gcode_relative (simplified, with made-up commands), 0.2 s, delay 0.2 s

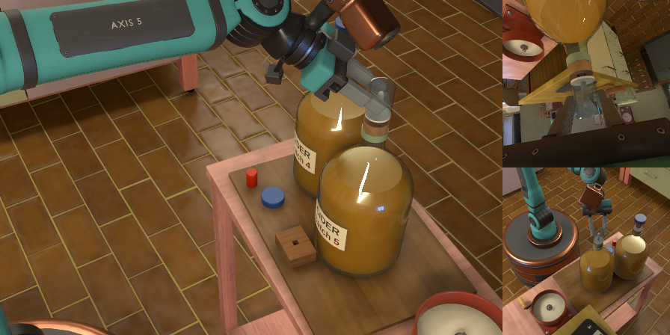R 651 -226 362, 53 -63 -57, 77 64 0, 37. Camera 9 -686 975, 46 54 -70, 75 -66 -1

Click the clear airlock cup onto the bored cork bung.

G91 G1 X0.7 Y-0.9 Z-7.0 A0.3 B0.4 C0.0 S25.3
